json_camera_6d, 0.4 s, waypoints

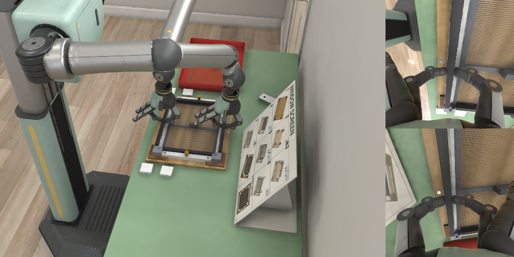R 112 -5 1658, -11 70 70, -98 -18 3, 9, tips 0 -16 130, 23 102 129, 0 10 132, -23 103 129. L -111 -27 1684, -5 71 70, 99 15 -7, 9, tips 0 16 130, 23 -102 129, 0 -11 131, -23 -103 129. Base. Camera 2025, 0 -72 -69
{"right": {"position": [0.112, -0.005, 1.658], "rotation": [-0.148, 0.687, -0.711, -0.983, -0.180, 0.030], "gripper": 0.009, "thumb": [0.000, -0.016, 0.130], "index": [0.023, 0.102, 0.129], "middle": [0.000, 0.010, 0.132], "ring": [-0.023, 0.103, 0.129]}, "left": {"position": [-0.111, -0.027, 1.684], "rotation": [0.153, -0.687, 0.711, 0.987, 0.145, -0.073], "gripper": 0.009, "thumb": [0.000, 0.016, 0.130], "index": [0.023, -0.102, 0.129], "middle": [0.000, -0.011, 0.131], "ring": [-0.023, -0.103, 0.129]}, "base": [0.000, 0.000, 0.000]}

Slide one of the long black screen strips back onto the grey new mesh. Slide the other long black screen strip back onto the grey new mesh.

{"right": {"position": [0.110, -0.008, 1.656], "rotation": [-0.148, 0.687, -0.712, -0.983, -0.181, 0.030], "gripper": 0.000, "thumb": [0.000, -0.006, 0.123], "index": [0.023, 0.096, 0.135], "middle": [0.000, -0.006, 0.120], "ring": [-0.023, 0.096, 0.135]}, "left": {"position": [-0.108, -0.030, 1.682], "rotation": [0.151, -0.687, 0.711, 0.987, 0.143, -0.072], "gripper": 0.000, "thumb": [0.000, 0.000, 0.119], "index": [0.023, -0.095, 0.136], "middle": [0.000, 0.015, 0.112], "ring": [-0.023, -0.095, 0.135]}, "base": [0.000, 0.000, 0.000]}
